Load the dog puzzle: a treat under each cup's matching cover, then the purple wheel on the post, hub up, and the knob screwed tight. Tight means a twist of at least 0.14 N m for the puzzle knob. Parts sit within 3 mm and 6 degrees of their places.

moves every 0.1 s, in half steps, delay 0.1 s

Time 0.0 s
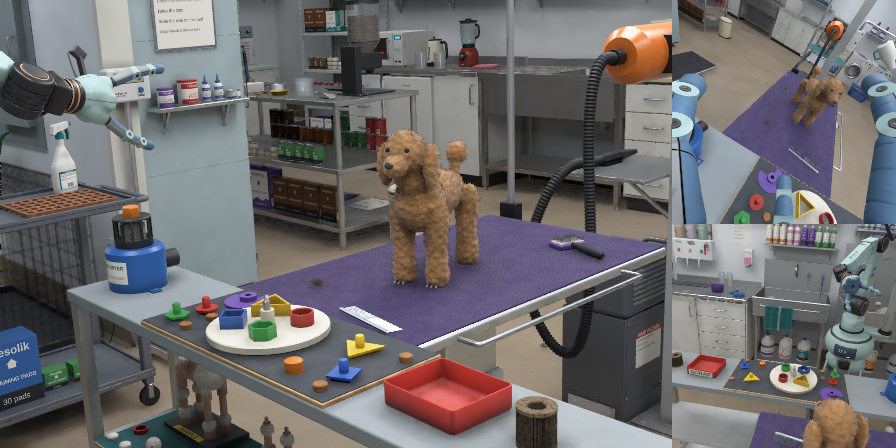C514 R404540675552520583583511445142t500418647i571541647m429541647e294488622

hold
B501498500
B504492500
B507483500
B510476500
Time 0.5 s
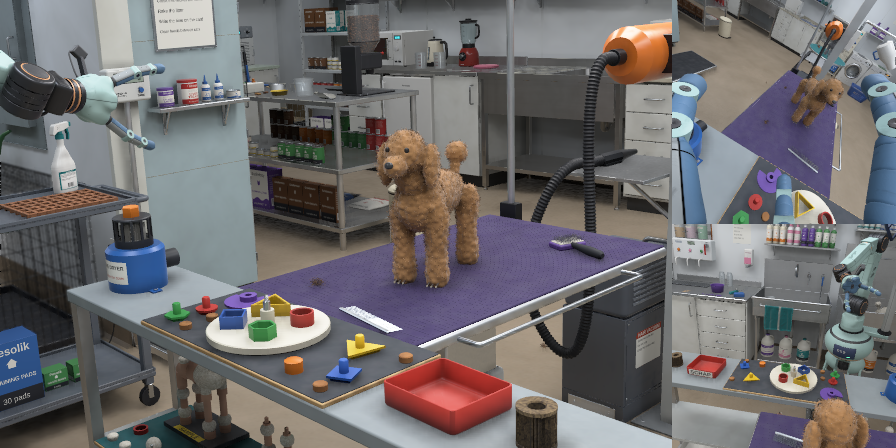C514 R405540674552520583583510445142t500418647i571541647m429541647e295488621

B512471500
B513469500
B513470500
B512473500
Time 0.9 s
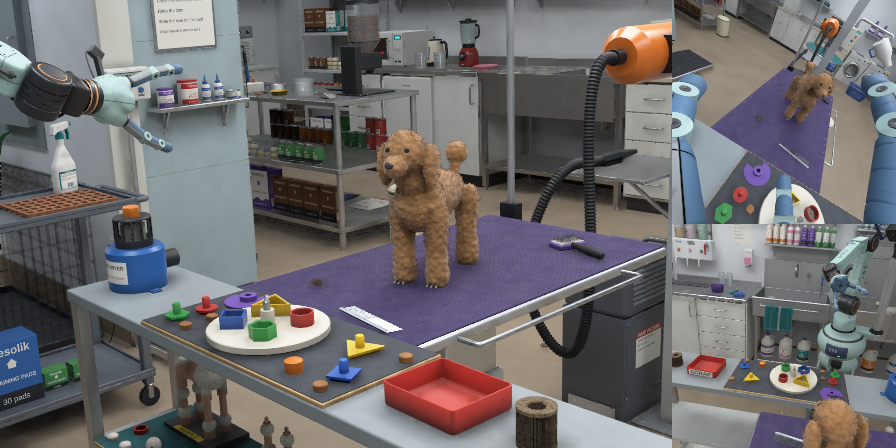C514 R415540664552520583583511445142t500418647i571541647m429541647e304488612

B509479500
B506486500
hold
hold
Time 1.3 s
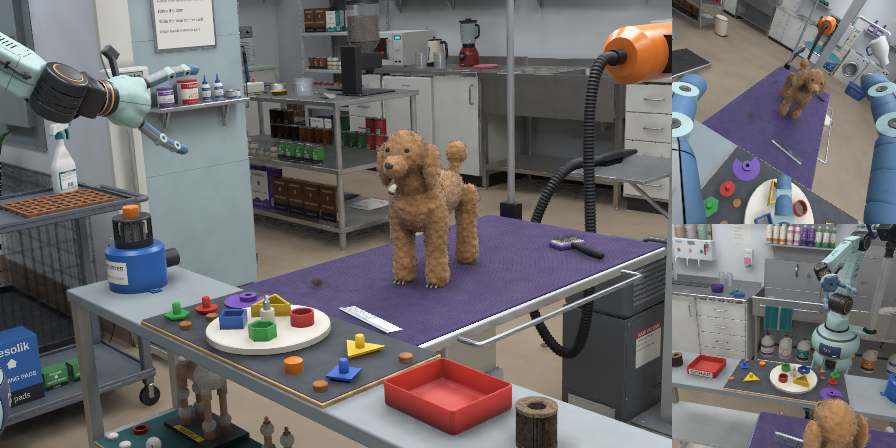C514 R423540657552520583583511445142t500418647i571541647m429541647e312488605

hold
hold
hold
hold
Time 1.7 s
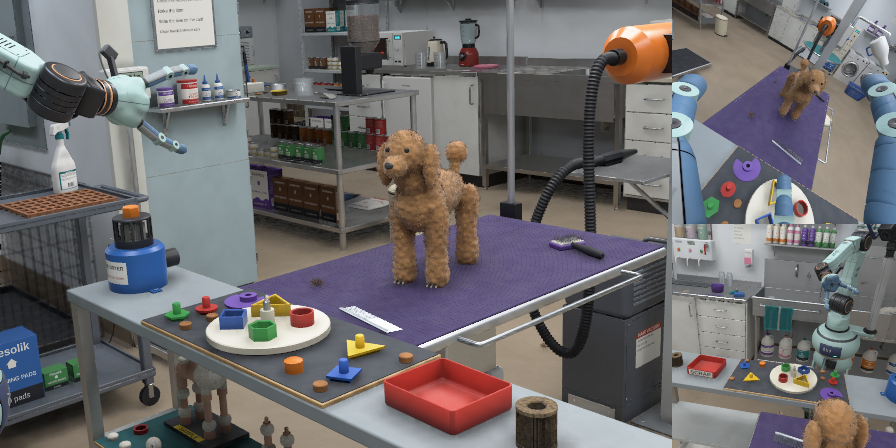C514 R422540658552520583583511445142t500418647i571541647m429541647e312488605

hold
hold
R496528493486502493500t500511500i491495500m509495500
R492560488470504487500t500512500i490494500m510494500
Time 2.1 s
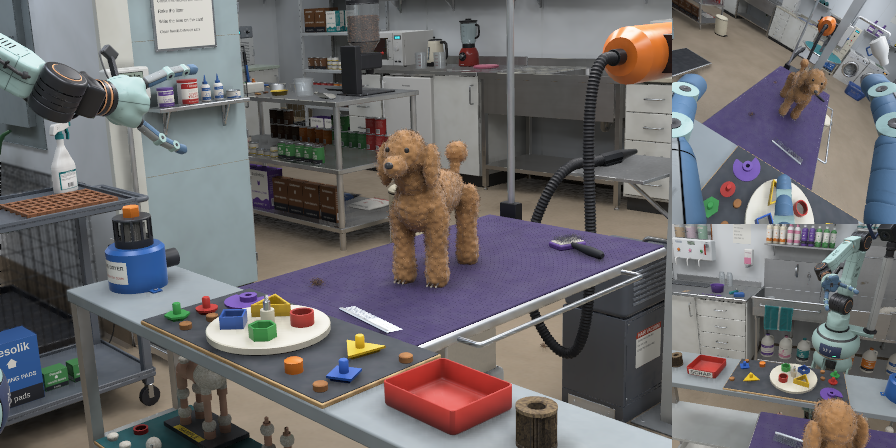C514 R422541658553521582583509445142t500419647i570541647m430541647e312488605

R499584490457500487500t500511499i491495499m509495499
R508600492451496488500t500507499i491495499m509495499
R517614493450494493500t500506500i490494500m510495500
R517616495454492498500t500505500i489494500m511494500
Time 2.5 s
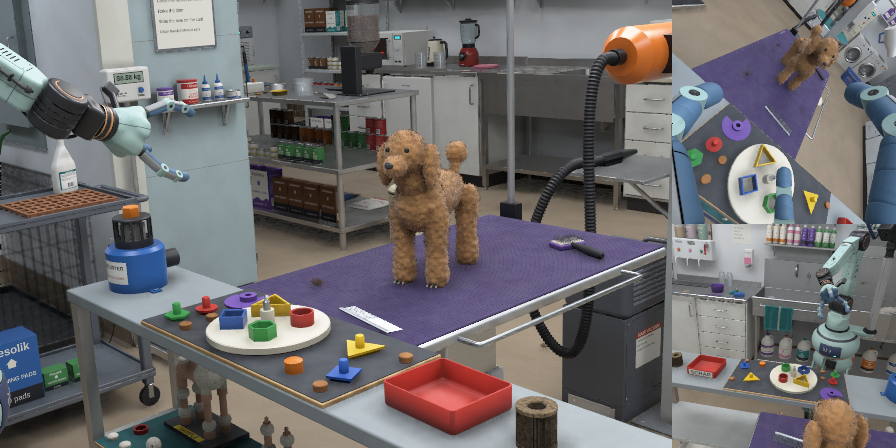C514 R423561655555541573583483447116t500433646i557533646m443533646e314487604

R511614495457490501500t500506500i489494500m511494500
R506616492460488505500t500507500i490494500m510494500
R499616490463486508500t500508500i490494500m510494500
R492616488464486512500t500508500i490494500m510494500
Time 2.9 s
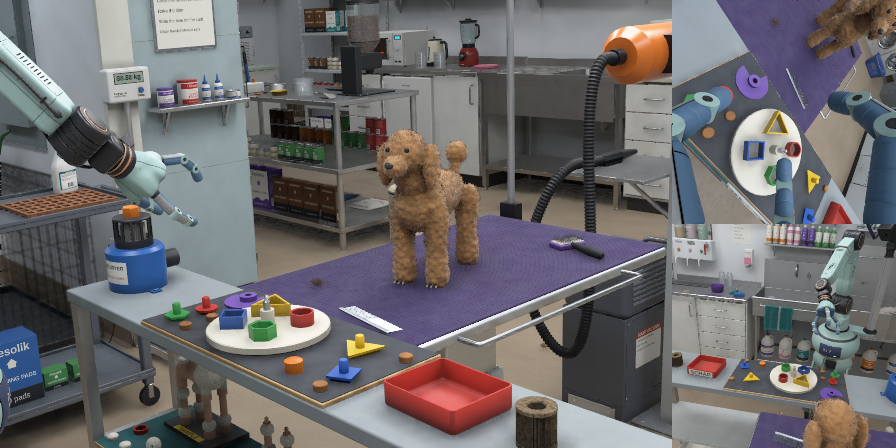C514 R425586653549562561587470461091t500441647i544525647m456526647e331487605

R486616485466484511500t500509500i490494500m510494500
R479614485468484513500t500509500i490494500m510494500
R475606486471484514500t500511500i490494500m510494500
R472596487475484513500t500512500i491495500m509494500
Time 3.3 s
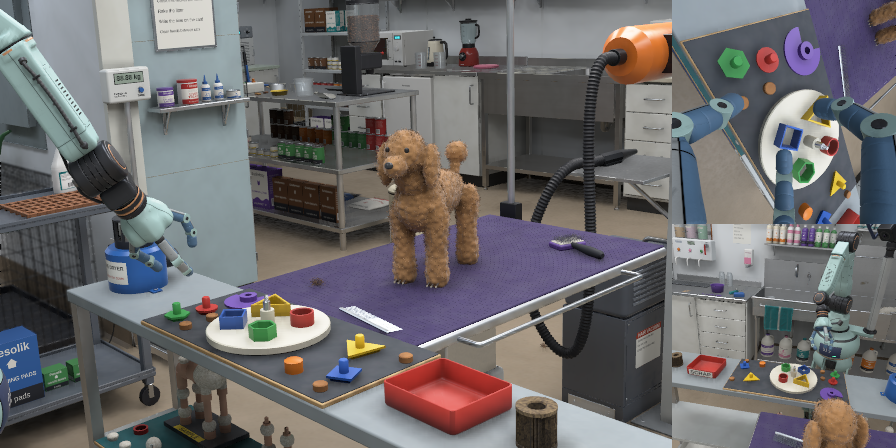C514 R421612650536580549593470480065t500453647i532518647m468519647e349490608

R475574490482488511500t500512500i496498500m504497500
R481550493488492509500t500512500i496498500m504498500
R488526495493496506500t500502500i496498499m504498499
R496508499t500509497i485491494m515492494
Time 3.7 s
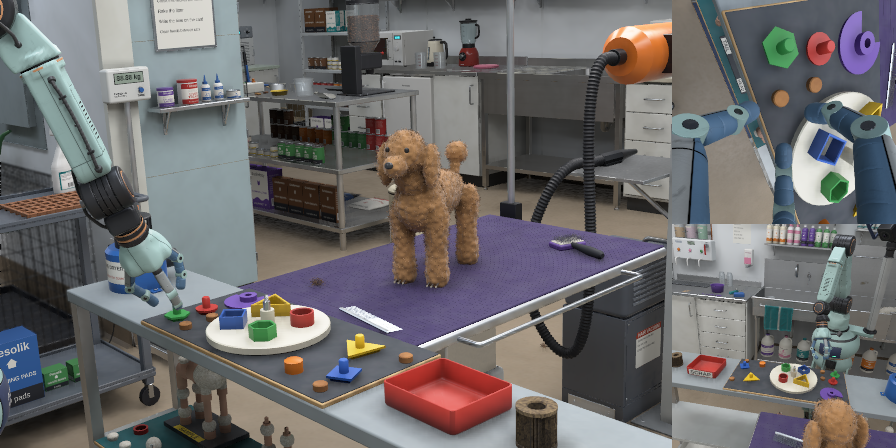C514 R416627648526587541597475491045t500468647i525515647m475514647e362494612

Rt500503499i497498499m503498499
R500500500t500511497i490494496m510494496
Rt500500502i507504503m493504503
R503502503t500499502
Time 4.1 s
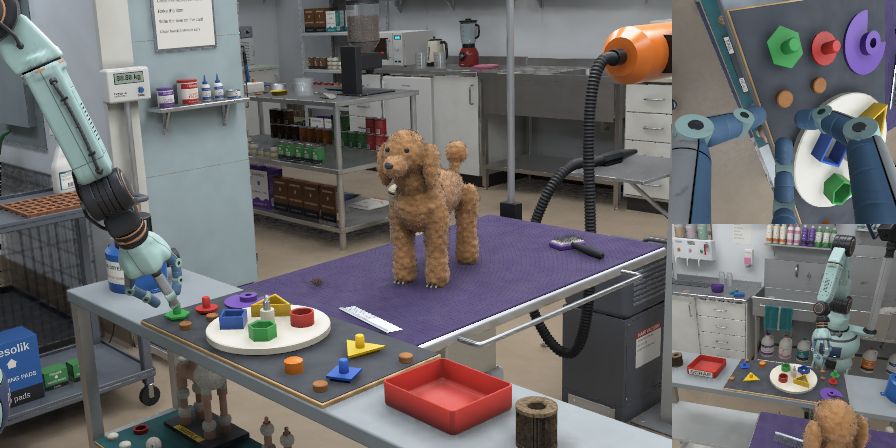C514 R416627648526588541597476491025t500475644i516509643m484509643e362494613

R513514519
R526526534
R527538538
R523544533500502500500
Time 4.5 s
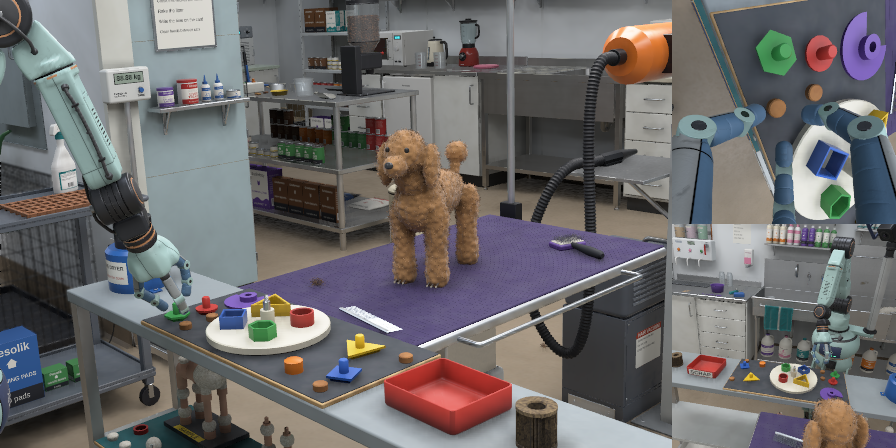C514 R419631653526588541597476491039t500472647i523513646m477513646e367497615

R513544519
R506538509
R503522503
hold
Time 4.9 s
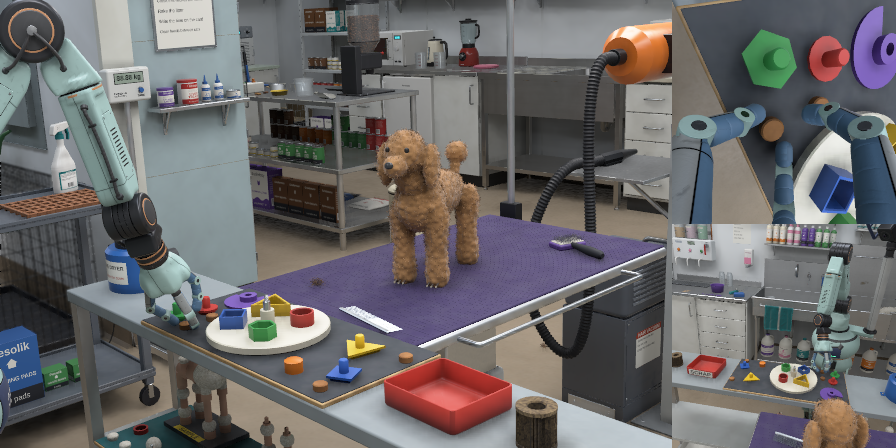C514 R422640656526588540597476491039t500472647i524514646m476514646e377503620

R500502500
hold
hold
Rt500504500i496498500m504498500
hold
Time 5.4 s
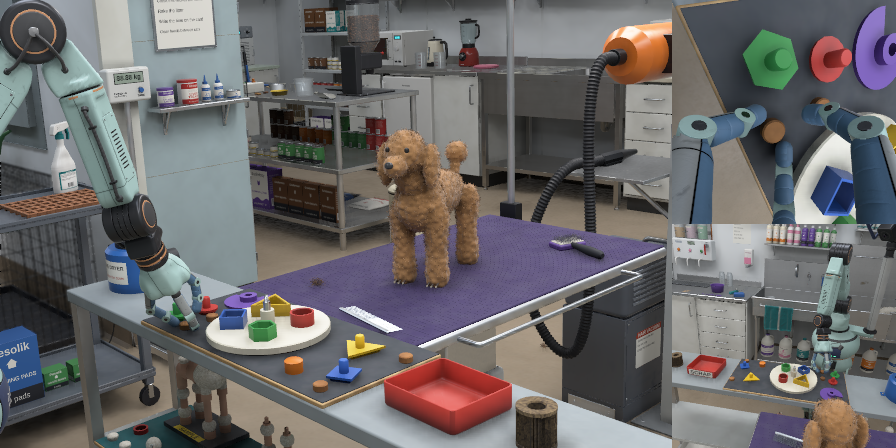C514 R422640656526588541597476491038t500473646i524514646m476514646e377504621

Rt500504500i496498500m504498500
Rt500504500i496498500m504498500
Rt500501500i498499499m502499499
Rt500505498i494496497m506496497
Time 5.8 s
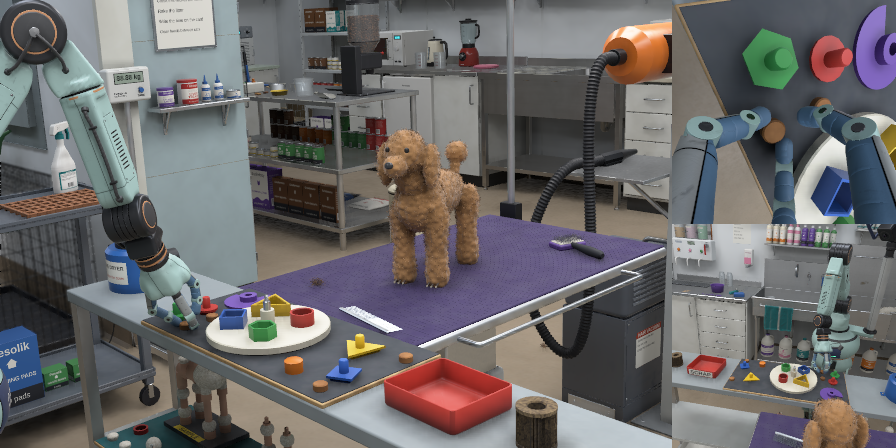C514 R422640656526588541597476491028t500478646i519511647m481511647e377504621

R500496500t500503499i496498498m504497498
R500472500
R501446502m501498500
R502426501
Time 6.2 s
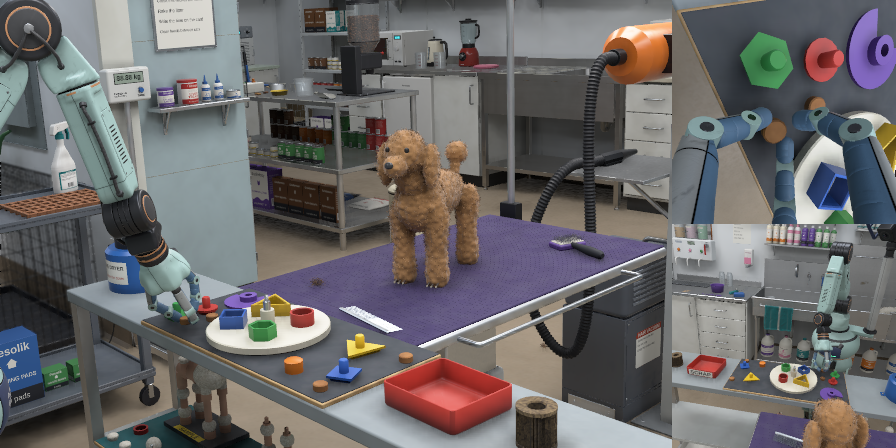C514 R422636657526588541597476490023t500479646i515509644m483511646e375502620

R508422498500502500500m502497499
R531424492500508500500
R558436486499516502500
R585462479499522502500
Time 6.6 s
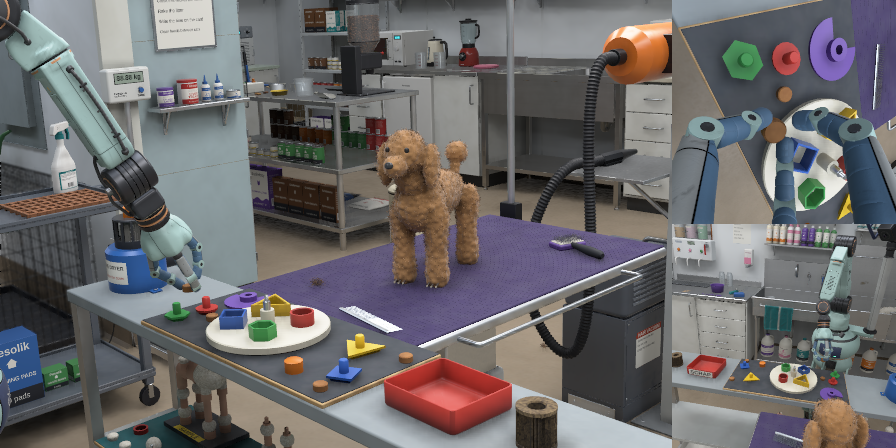C514 R427620656528588539596476487023t500479646i515509644m483511646e362495615

R601486475498528501500
R609498475498530501500t500503499i499499500m503496499
R611500474500530500500t500504499
R609500475499530498500i498498499m504495498
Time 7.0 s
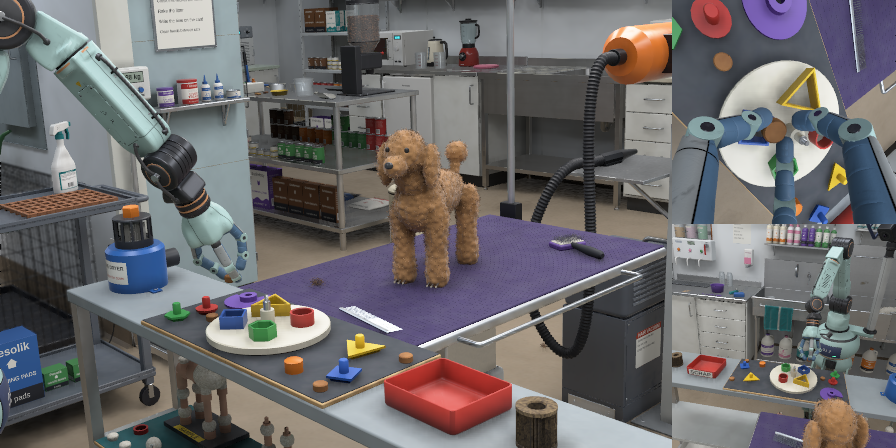C514 R449617650533589532592477468023t500479646i514508644m483511646e368497614

R609502475501530498500t500505499
R601512477501528498500i498499500m505495498
R589522478501522498500
R564530485501514498500
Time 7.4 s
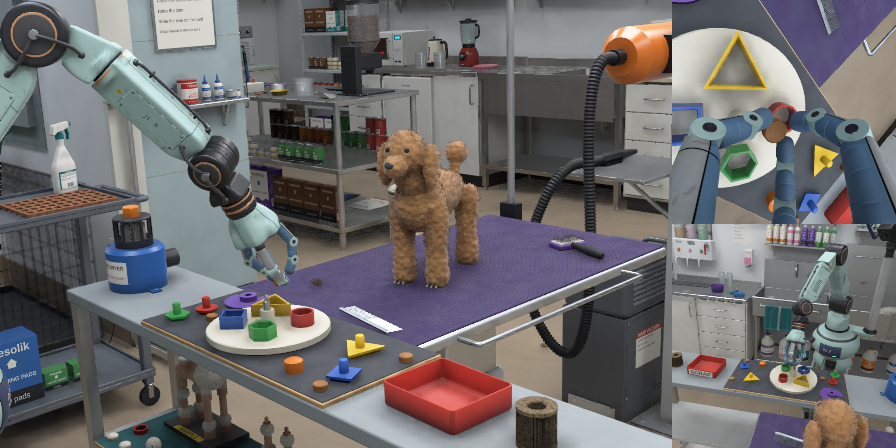C514 R472618644540588525583477450020t500480647i512507644m483511646e381505615

R537534492
R515524496499502498500t500503498i501501500m502495498
R504508499499502498500t500502499i502501501m501495499
Ri503502501m500496499
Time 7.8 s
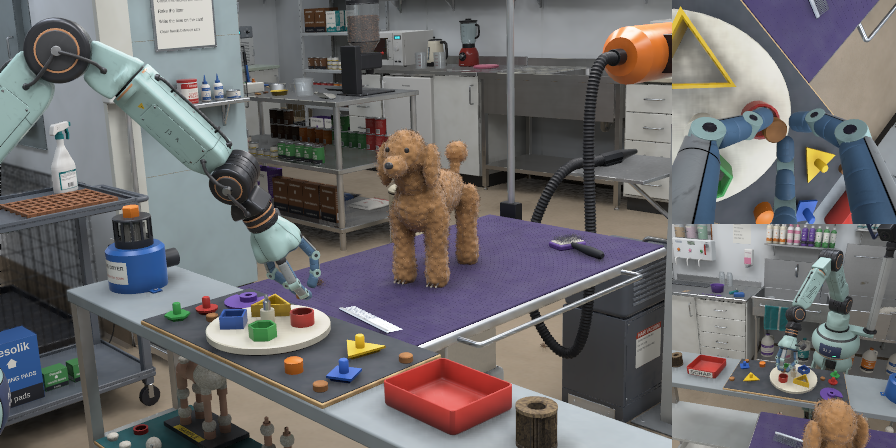C514 R479624642542588524581476446021t500480646i512507644m483511646e389512615

Rt500504498i501500500m503495498
R500502500t500505498i498499499m505495497
R498514501
R496526501
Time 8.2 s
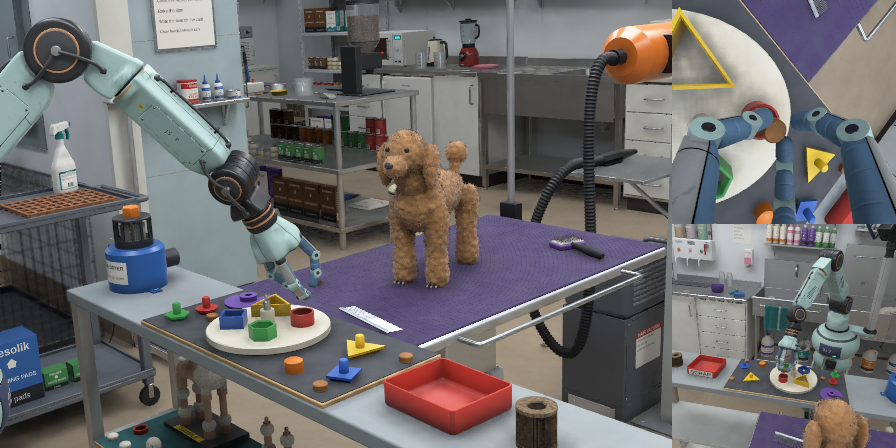C514 R479624643542588523580476445021t500480646i513508644m483511646e389512616

R498530501m504494498
R499524498
R499514498
hold
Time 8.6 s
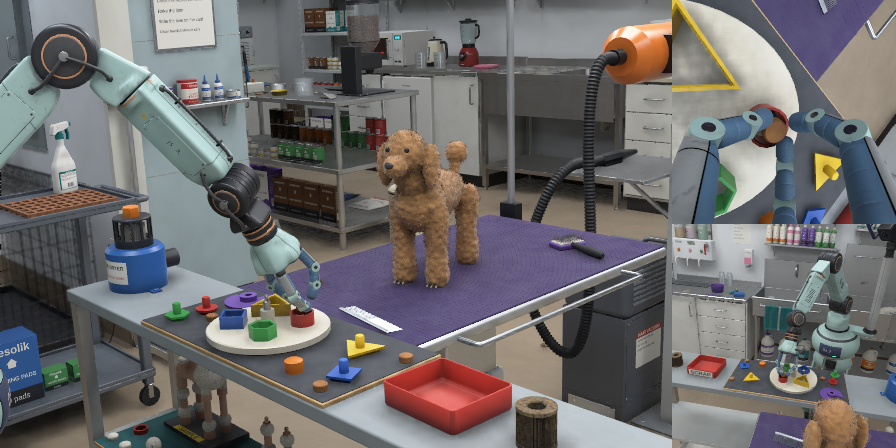C514 R479630643542588523580476445020t500480646i512507644m483511646e391514616

hold
Rt500504499m503495498
Rt500501500m501498500
Rt500499500i501501500m499501500
Rt500497500i503502500m497502500
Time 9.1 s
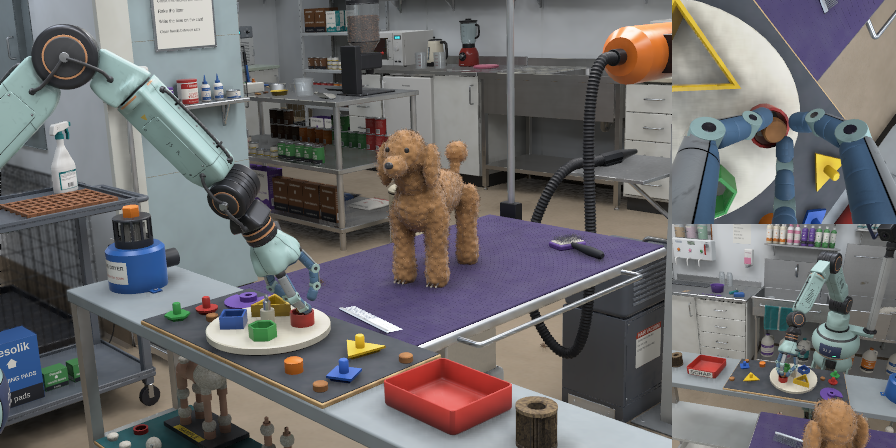C514 R479630643542588523580476446021t500479647i512507644m482511647e391514616

Rt500495499i505503500m496502499
hold
Rt500498500i506503501m497501500
Ri506503502
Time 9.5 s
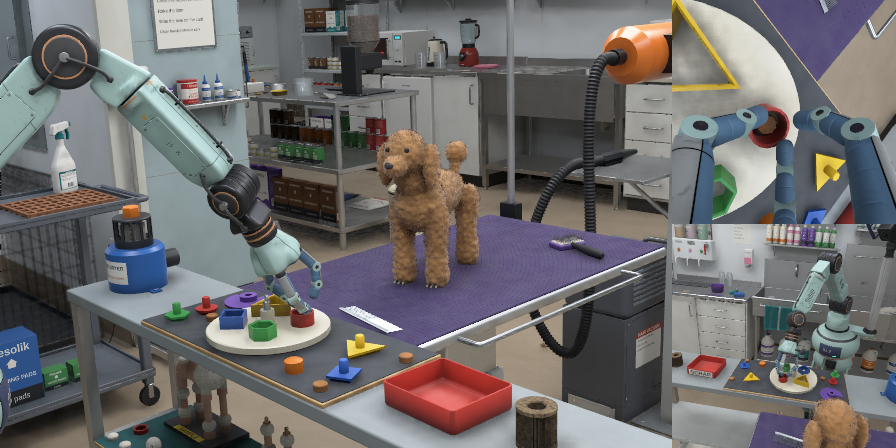C514 R479630643542588523580476446030t500474646i516510644m479513646e391514616

hold
Rt500499500
hold
hold
R499486480t500498501i503501501m498501501
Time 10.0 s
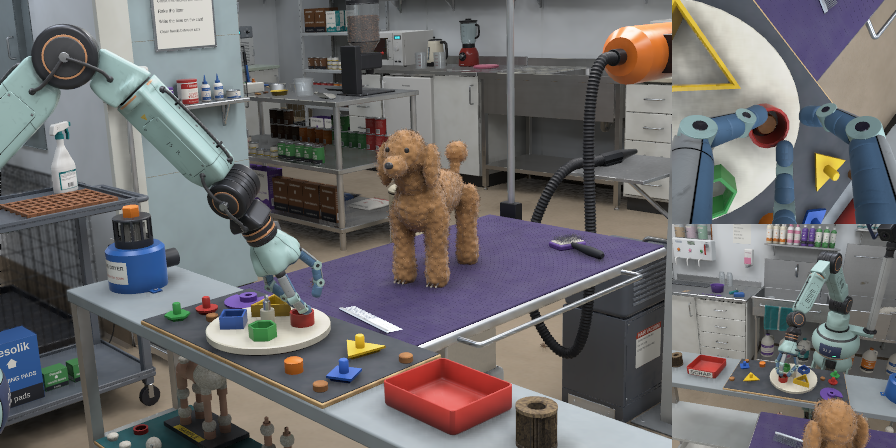C514 R479630643542588523580476446035t500474646i521512646m478513646e391514616

R499474457500502500500i503502501
R499480428500506500500t500499500m498500500
R501494404500508500500i501501500
R502502392499508498500
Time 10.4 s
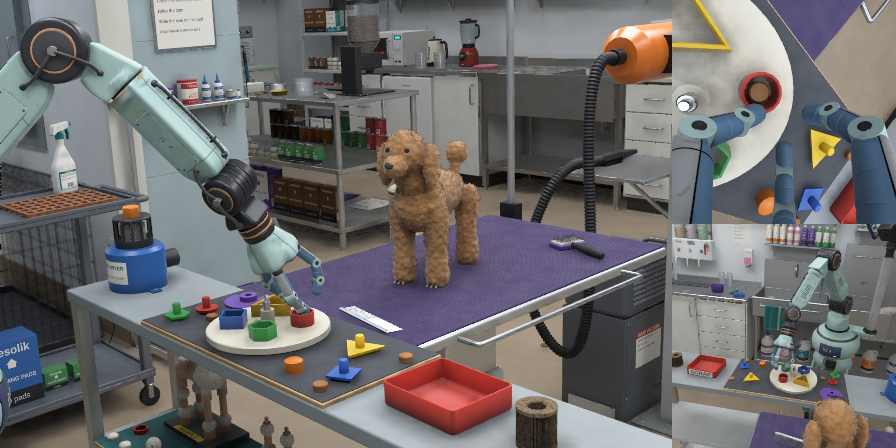C514 R479626631543588522579476443039t500472647i524514647m476514647e389512612

R499506390499508498500
R499508390500508500500
R500508392500508500500
R499506390499510498500
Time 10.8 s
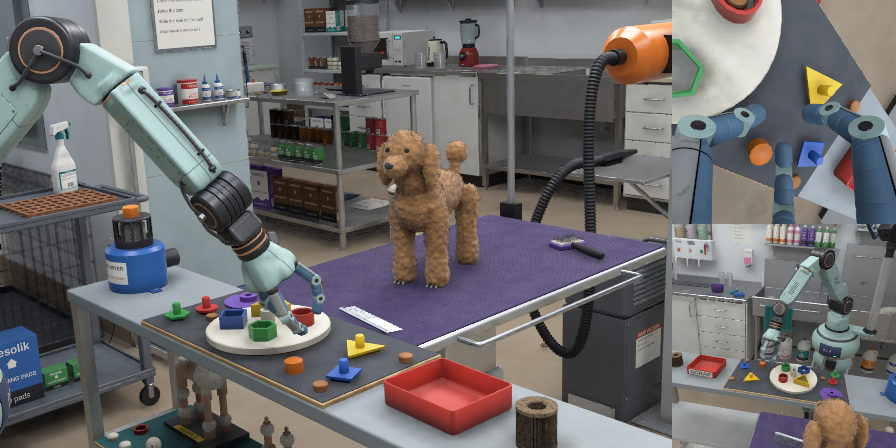C514 R479627607545587520575475439040t500472646i524514646m476514647e390511602

R499506390499510498500
R499506399500508500500
R500506407500506500500
R501508427499504498500
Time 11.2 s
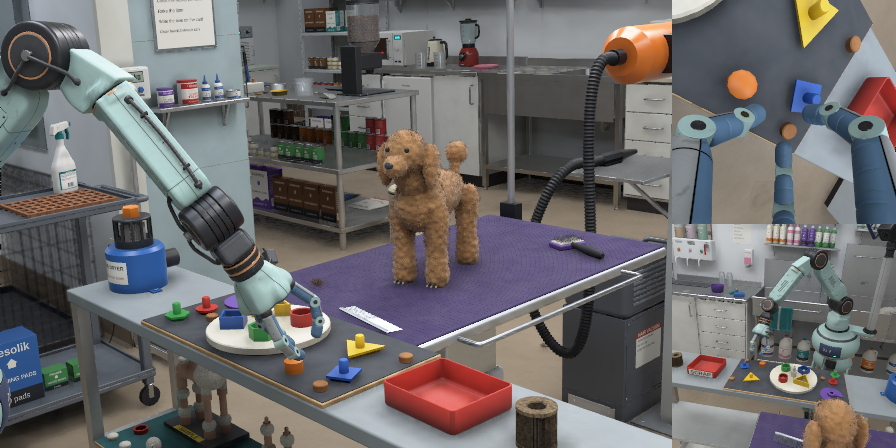C514 R479628584547587518571475434040t500472646i524514646m476514647e391513592

R500508448499504498500
R500504475500502500500
hold
R500500500
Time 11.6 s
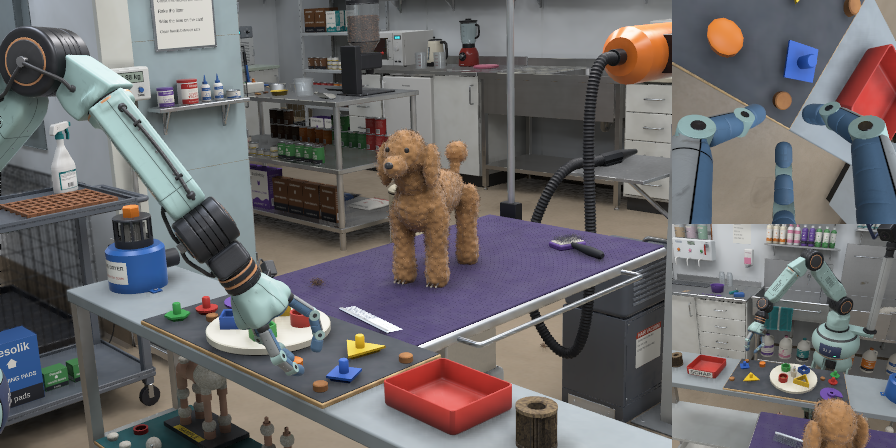C514 R479629575548586517570475433040t500472646i524514646m476514647e392515586

hold
R505502503
R521510509
R535520515
R539530514
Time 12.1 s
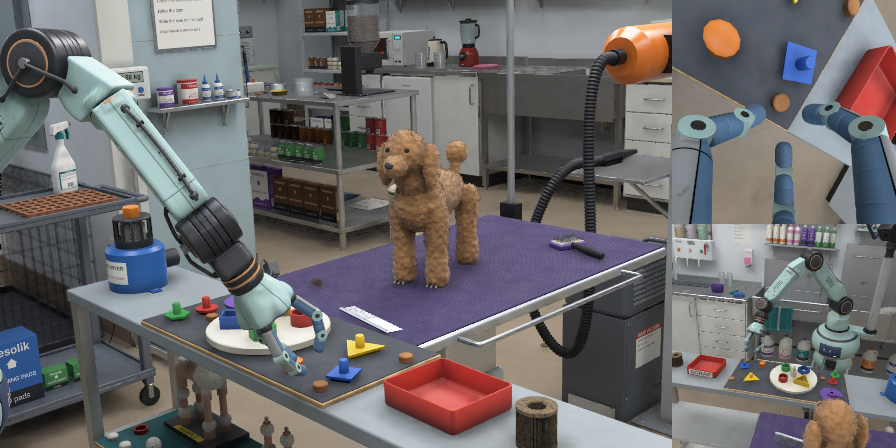C514 R481630575548586517570475433040t500472646i524514646m476514647e393516587

R532536512
R519538507
R509534504
R504520501
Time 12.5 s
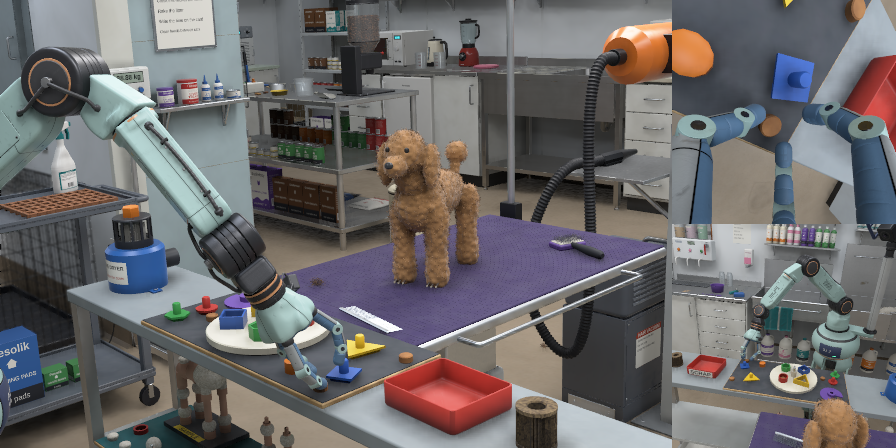C514 R488638578547586517570475433040t500472646i524514646m476514647e399523587

hold
hold
R500502500t500504500i496498500m504498500
hold
Ri496498500m504498500
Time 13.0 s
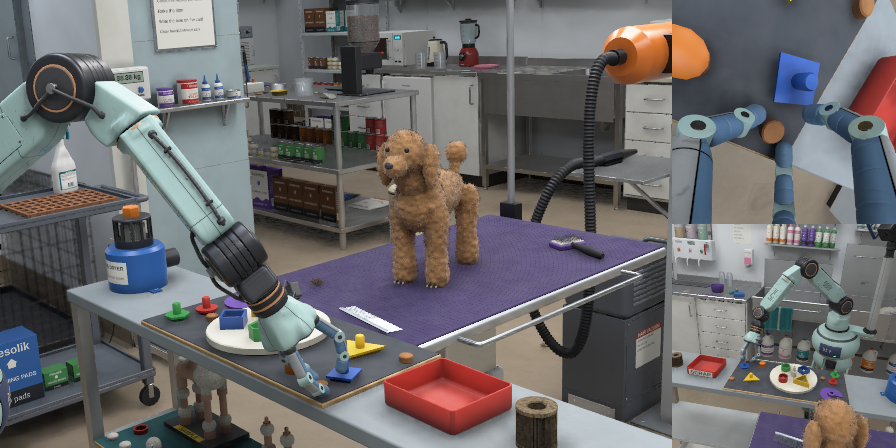C514 R488640578548586517570475433038t500473646i523514646m476514646e401524587

Rt500504500i496497500m504498500
Rm504498500
Rt500499500i499499499m501499499
Rt500503499i495497498m505497498
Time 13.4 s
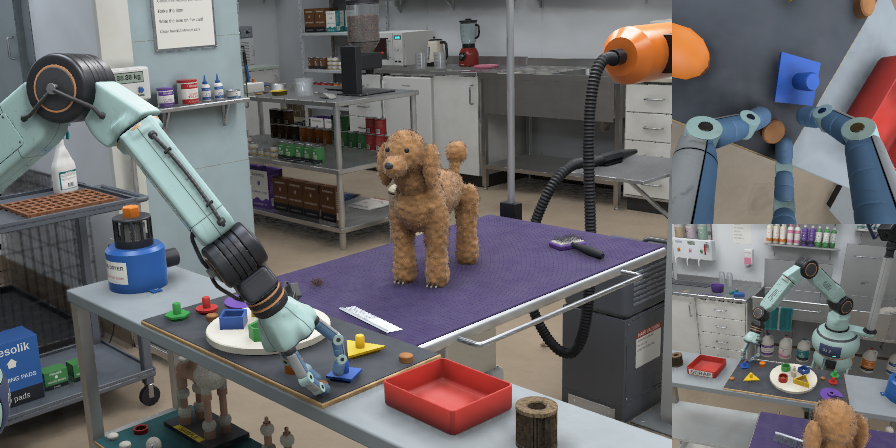C514 R488640578548586517570475433028t500478646i519511647m481511647e401525587

hold
R496486507500498500500t500503499i497499499m502498499
R491462519500496500500m501497499
R479450543500494500500t500503499
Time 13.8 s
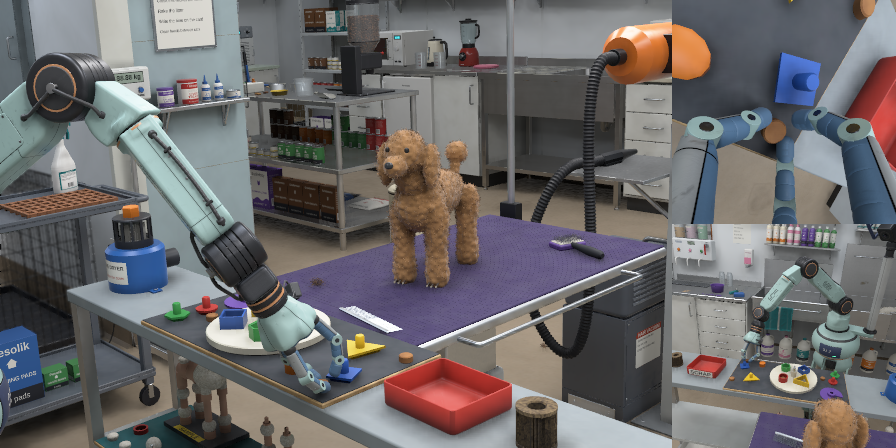C514 R488639579547586517570475433023t500479646i515508645m483511646e400524587

R461456571500490500500
R454466589500488500500m502497499
R449474597501486502500
R448478597501484502500i499499500m503496499
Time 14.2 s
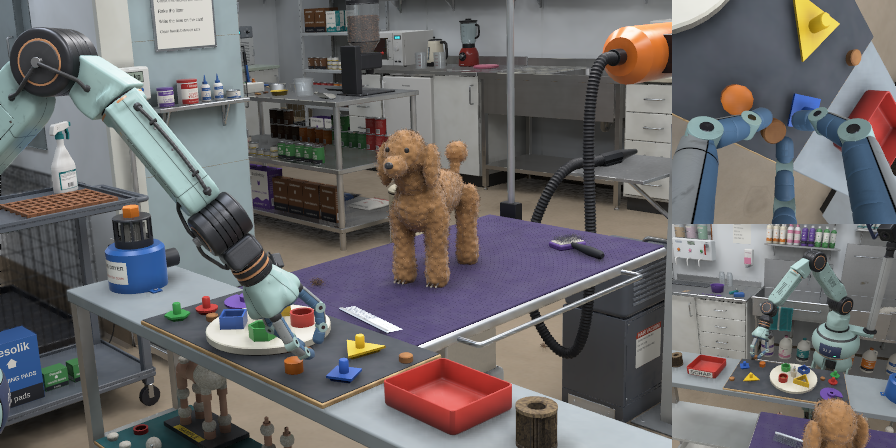C514 R481630593547586520574474438023t500479646i514509645m483511646e392514594

R448478599500484500500t500503499
R449480597500486500500i498499499m504495498
R450482592500488500500t500504499i498499499
R457488580501490502500m504495498
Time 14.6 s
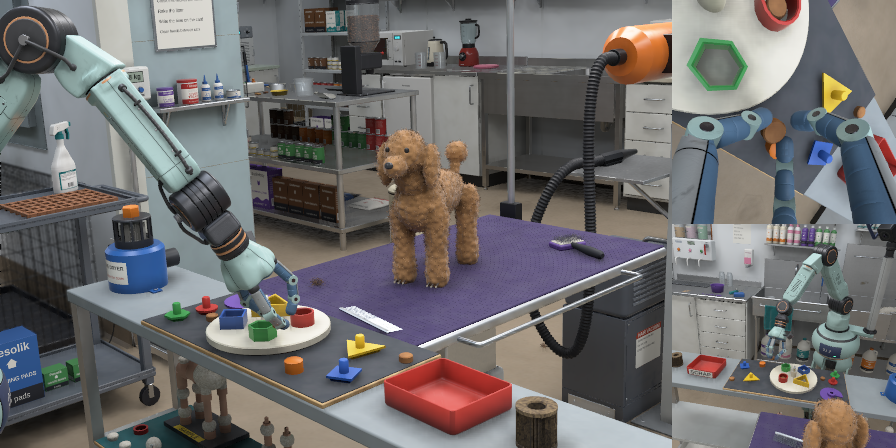C514 R469625614544586525580474446022t500479646i513508645m483511646e384506603

R469496560501492502500
R481502536
hold
R499500502502500499500
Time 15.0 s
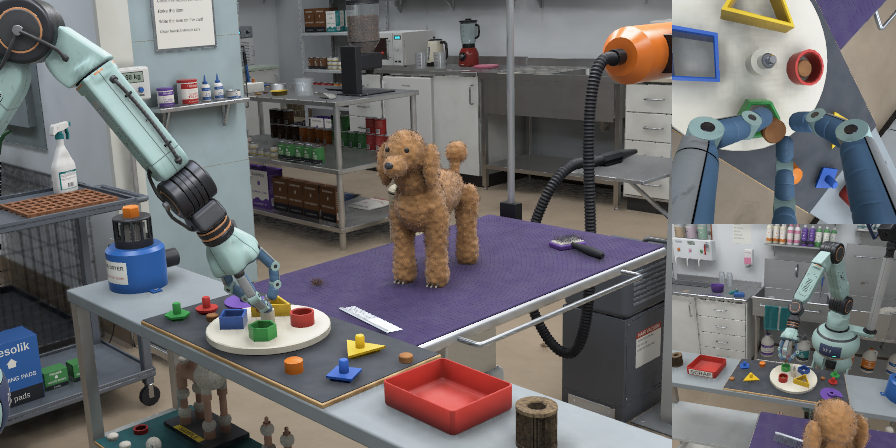C514 R462624628542586527583474451021t500479646i512507644m483511646e379503608

hold
hold
hold
R501514498
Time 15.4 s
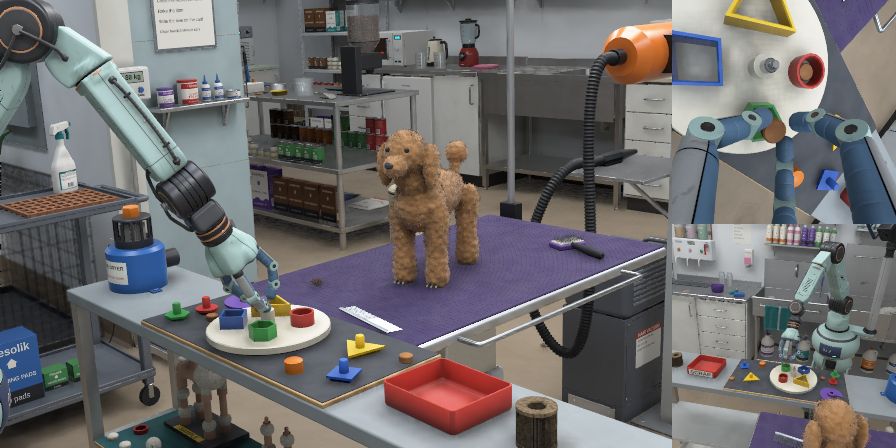C514 R462624628543586528583474451021t500479646i512507644m483511646e379503608

R501526498
R502528499
R500522500
R498514501
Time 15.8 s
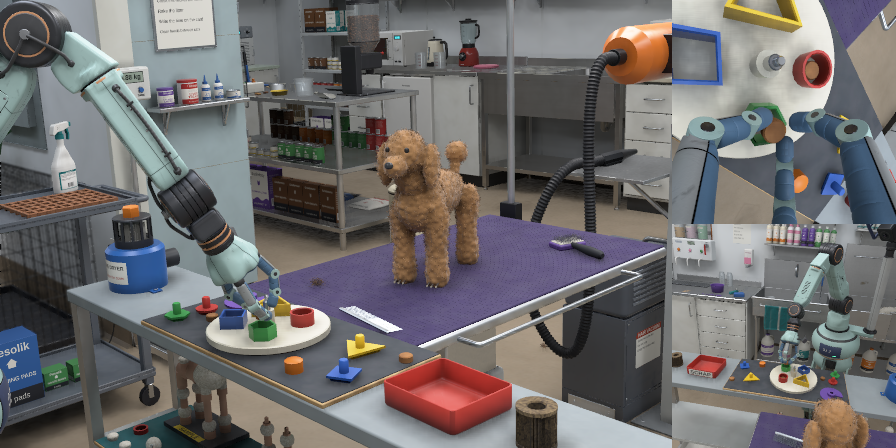C514 R462628628543586528583475451021t500479646i512507644m483511646e382505609

hold
Rt500505498m503494498
hold
Rt500503499m502496499
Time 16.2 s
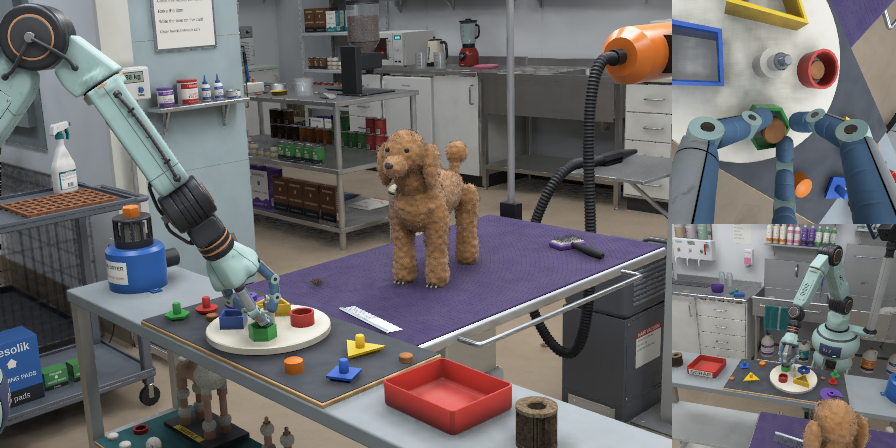C514 R462630628543586528583474451021t500479646i512507644m483510646e383506609

Rt500501500m501499500
Rt500499500i501501500m499501500
Rt500497500i503502500m498502500
Rt500495500i504503501m496502500
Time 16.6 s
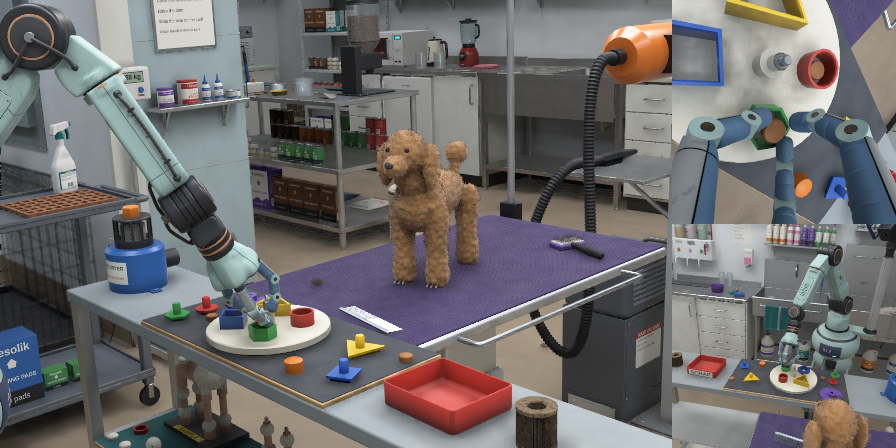C514 R462630628543586528583474451022t500478646i512507644m482511647e383506609

hold
Rt500498500i505503501
Ri505502501
hold
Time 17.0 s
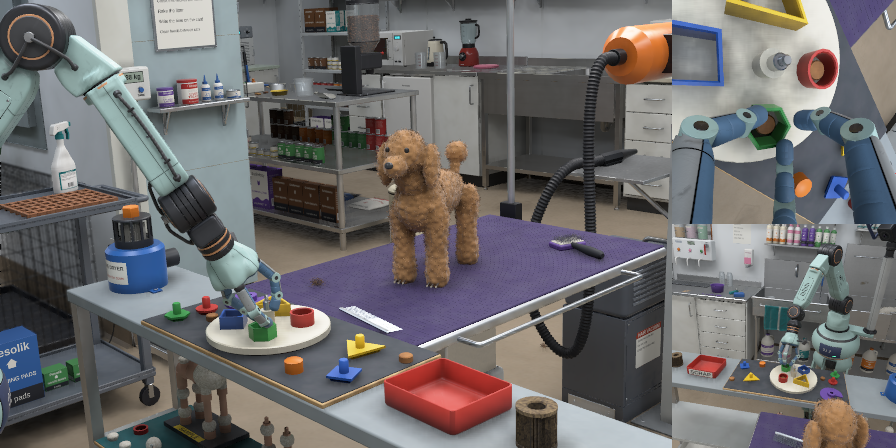C514 R462630628543586528583474451031t500474646i516510645m479513647e383506609

hold
R522486488500502500500t500498500i503501500m498501499
R545474475500506500500i503502501m498501500
R571482462500508500500i503502501
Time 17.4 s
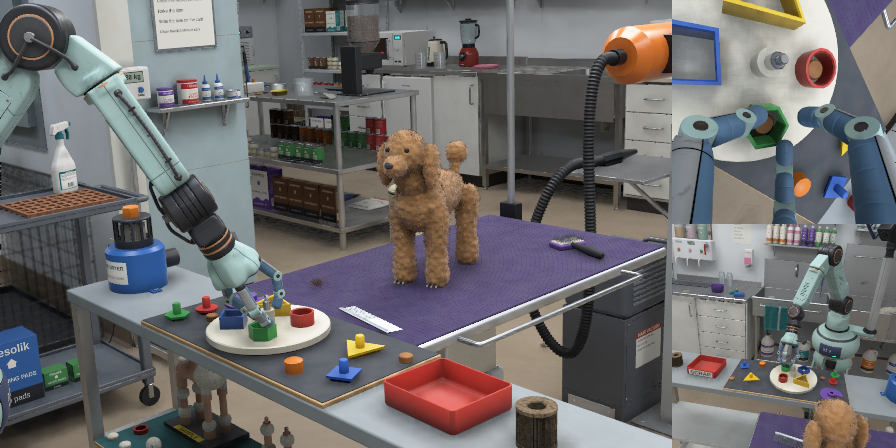C514 R464628627543586527583474450034t500474646i520512645m478513647e383506608

R590496451499510498500
R601506444499510498500m499500500
R601506444501510498500i501501500
R601506446501512498500
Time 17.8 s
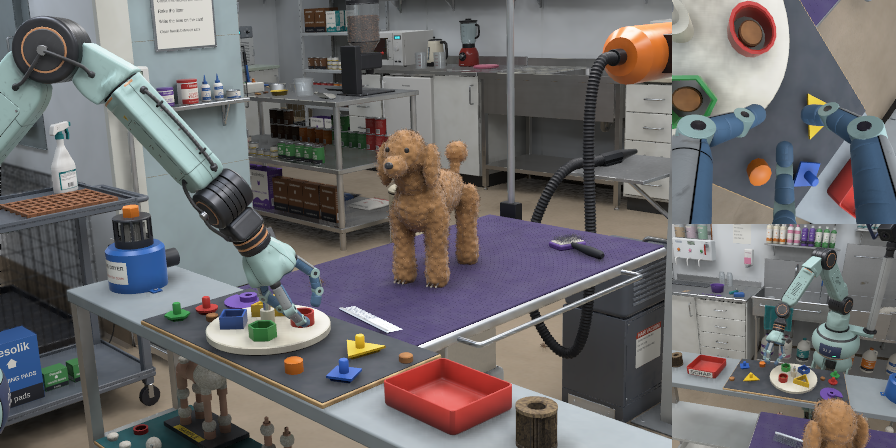C514 R482627617545586524579474445038t500472646i523513646m477514647e391512604

R599506446501512498500
R596508449499510498500
R591508453499508498500
R574508459501508498500
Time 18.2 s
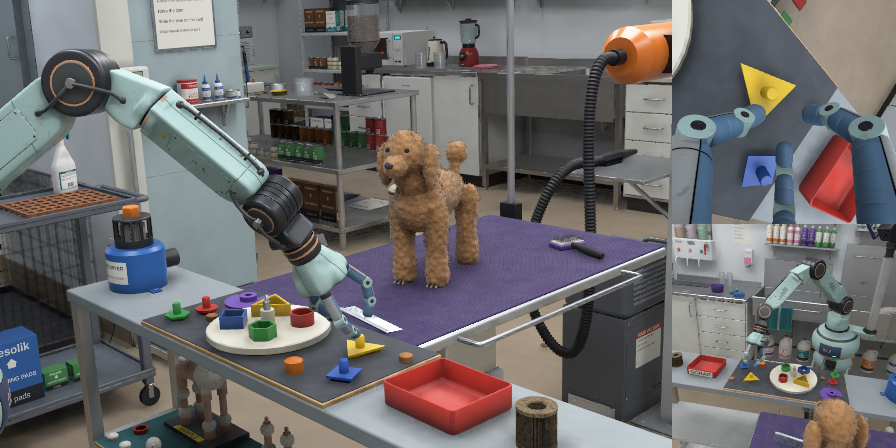C514 R503628605547586521575474439039t500472646i524514646m476514647e403525599

R550508472
R525504487
hold
hold
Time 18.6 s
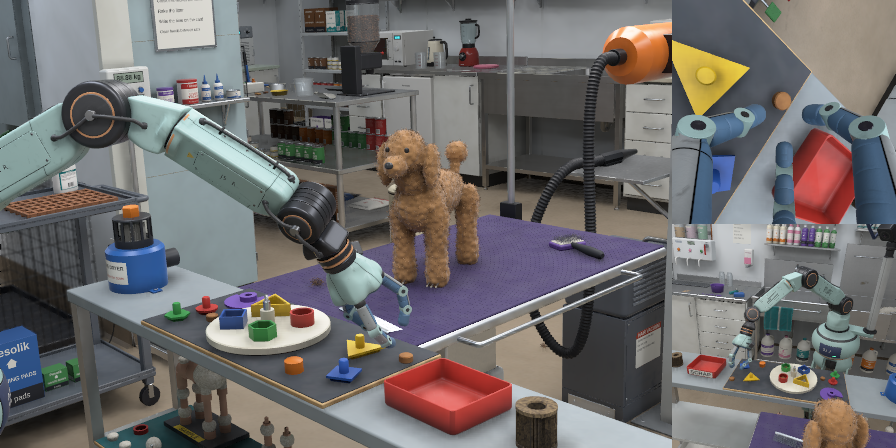C514 R515630599548585520572474436039t500472646i524514646m476514647e409536595

hold
R518510512
R536520519
R538532519
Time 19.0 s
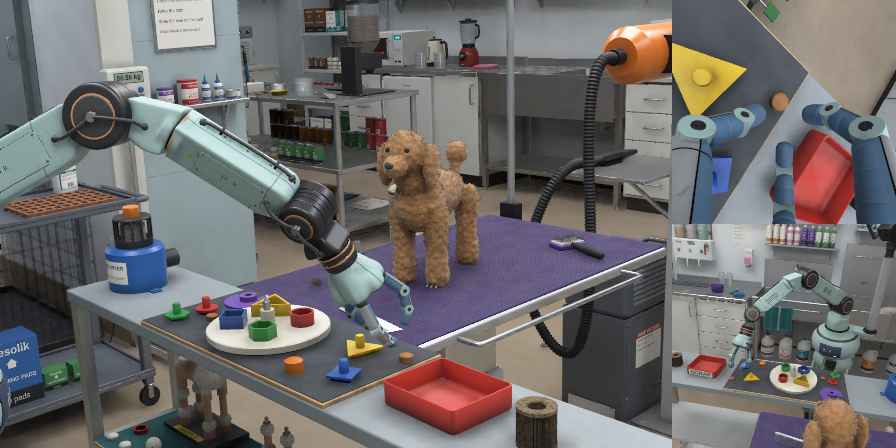C514 R517630599548585520572474436039t500472646i524514646m476514647e410537596

R529536515
R517538510
R509532504
R502520501
